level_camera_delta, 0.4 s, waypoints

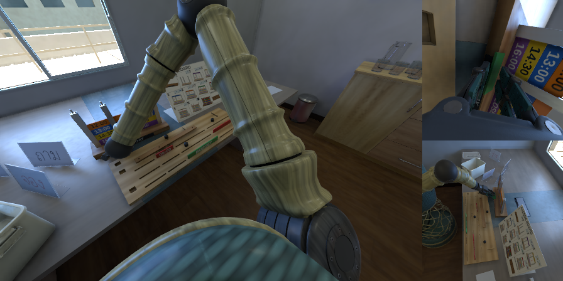R -442 498 495, -50 58 64, -35 -82 46, 24. Camera 545, 0 69 72, 100 0 0

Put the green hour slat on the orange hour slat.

R500500499500500500477
